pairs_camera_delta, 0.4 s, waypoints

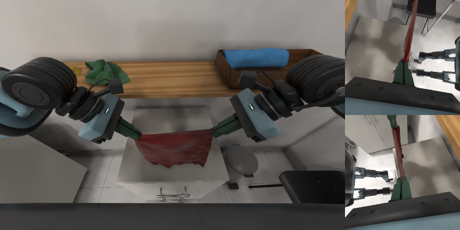R 121 47 321, -61 51 61, 0 -77 64, 2. L -109 56 338, 54 53 65, -1 77 -63, 2. Base. Head 0 49. Camera 1323, 0 -66 -75

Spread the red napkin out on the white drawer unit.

R: position x=+1 y=+0 z=+0 rotation rx=+0.1 ry=-0.1 rz=-0.1 grip=-1 | L: position x=-1 y=+0 z=-1 rotation rx=+0.0 ry=-0.2 rz=+0.2 grip=+1 | base forward=+0 left=+0 turn_left=+0.0 | head pan=+0.0 tilt=-0.1
